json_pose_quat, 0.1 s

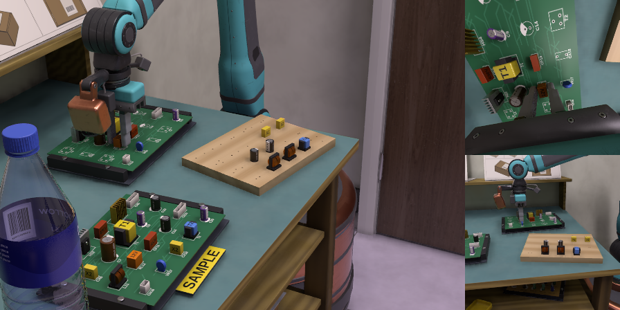R 653 107 891, 0 0 -100, -21 98 0, 22. Camera 1655 1109 1582, -72 -52 -46, -58 82 -2
{"arm": {"position": [0.653, 0.107, 0.891], "rotation": [0.001, 0.104, -0.995, 0.002], "gripper": 0.022}}

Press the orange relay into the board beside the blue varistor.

{"arm": {"position": [0.654, 0.107, 0.903], "gripper": 0.030}}
